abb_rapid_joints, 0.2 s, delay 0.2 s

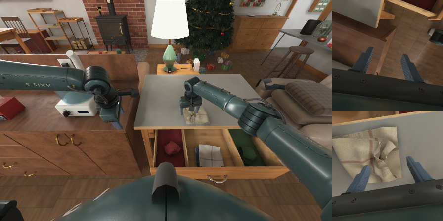R joints 68 10 -75 43 61 -78 27, 623 -140 794, 12 -7 -99, -11 99 -8, 80. L joints 110 46 -118 118 -96 69 -12, 439 188 941, 21 2 -98, -97 -10 -21, 62. Torso joints 389. Base. Head 0 45. Camera 111 0 1319, 71 0 -71, 0 -100 0
T_ROB_R: MoveAbsJ [68.1,10.2,-75.5,43.1,60.6,-77.8,26.6], vmax, fine, tool0;
T_ROB_R: g_MoveTo 80.4;
T_ROB_L: MoveAbsJ [110.2,46.0,-117.9,117.9,-95.9,69.3,-12.3], vmax, fine, tool0;
T_ROB_L: g_MoveTo 61.7;
Set_torso [389.2];
Set_base [0.0,0.0,0.0];
Set_head [0.0,45.1];

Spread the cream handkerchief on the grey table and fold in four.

T_ROB_R: MoveAbsJ [68.4,11.2,-75.1,44.9,60.8,-78.7,27.1], vmax, fine, tool0;
T_ROB_R: g_MoveTo 40.4;
Set_base [0.0,0.1,0.0];
